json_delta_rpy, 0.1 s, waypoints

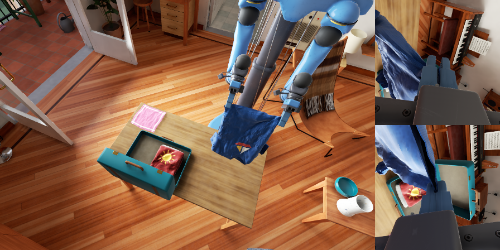R 580 -139 520, 74 4 -67, 67 0 74, 3. L 580 133 521, 75 -4 -66, 66 -1 75, 8. Base. Camera 1239 -126 1310, -50 -17 -85, -39 92 4

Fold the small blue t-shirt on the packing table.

{"right": {"position": {"x": 4.9, "y": -0.5, "z": -2.1}, "rotation": {"roll": 0.3, "pitch": 0.0, "yaw": 0.4}, "grip": 0.06}, "left": {"position": {"x": 4.4, "y": -0.3, "z": -1.7}, "rotation": {"roll": -0.3, "pitch": 0.3, "yaw": -0.2}, "grip": 0.06}, "base": {"forward": -43.3, "left": -3.5, "turn_left": -0.1}}
